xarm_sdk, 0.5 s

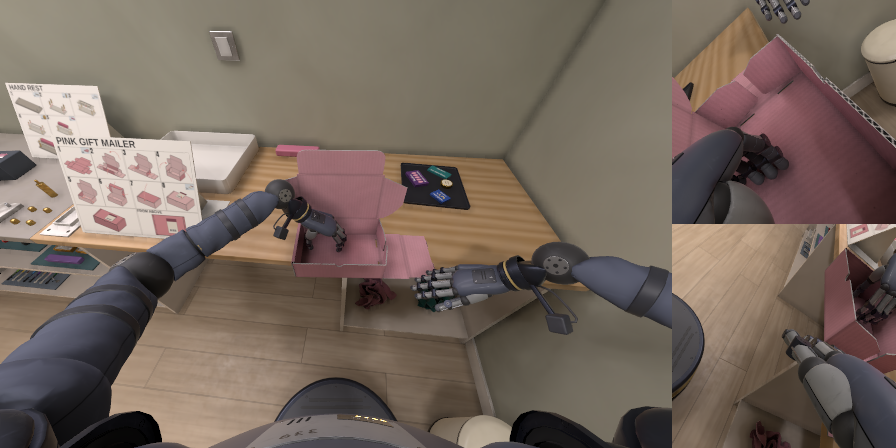R 338 -297 838, -2 -6 -100, 25 97 -7, 30, tips 56 104 75, 26 144 97, 4 153 102, -18 145 98, -39 120 88. L 526 33 817, 1 0 -100, 5 100 0, 67, tips 16 -5 124, 21 -88 125, 4 -86 125, -12 -88 122, -27 -90 109. Base. Head 0 49. Camera 123 -1 1375, 66 0 -75, 0 -100 0
right.set_servo_cartesian([338.4, -296.7, 838.1, -176.3, -0.2, 165.5])
right.set_gripper_position(263)
right.move_thumb(55.6, 103.8, 74.6)
right.move_index(26.4, 143.7, 97.0)
right.move_middle(4.3, 153.2, 102.1)
right.move_ring(-18.0, 144.6, 97.8)
right.move_little(-39.2, 120.4, 88.5)
left.set_servo_cartesian([525.9, 32.7, 816.7, -179.8, 0.7, 177.0])
left.set_gripper_position(597)
left.move_thumb(15.8, -4.5, 124.3)
left.move_index(21.1, -87.9, 125.1)
left.move_middle(4.4, -86.2, 124.7)
left.move_ring(-12.4, -87.9, 121.8)
left.move_little(-27.3, -89.6, 109.1)
base.move(0.0, 0.0, 0.0)
head.move(-0.1, 48.6)

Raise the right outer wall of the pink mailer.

right.set_servo_cartesian([320.6, -264.8, 721.5, -194.2, -0.1, 159.7])
right.set_gripper_position(258)
right.move_thumb(55.0, 104.3, 74.4)
right.move_middle(4.4, 153.2, 102.1)
right.move_ring(-17.2, 145.3, 97.2)
right.move_little(-40.3, 123.0, 85.0)
left.set_servo_cartesian([525.5, 36.4, 798.5, -180.4, 0.0, 177.0])
left.set_gripper_position(570)
left.move_thumb(15.5, -7.3, 124.7)
left.move_index(21.0, -86.9, 125.9)
left.move_middle(4.2, -87.3, 125.6)
left.move_ring(-12.5, -87.8, 121.8)
left.move_little(-27.6, -90.5, 108.8)
base.move(-0.1, 0.0, 0.0)
